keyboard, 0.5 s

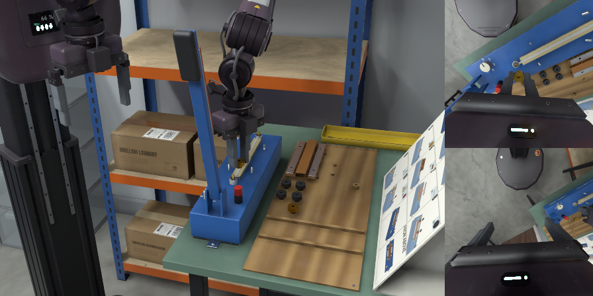R -232 352 843, 0 100 0, 72 0 69, 110. L 19 554 1010, 0 100 0, 78 0 63, 22. Base. Camera 676, -1 46 89, 100 3 0

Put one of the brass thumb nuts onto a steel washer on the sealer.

L> a11 f15 w2 q19 x9
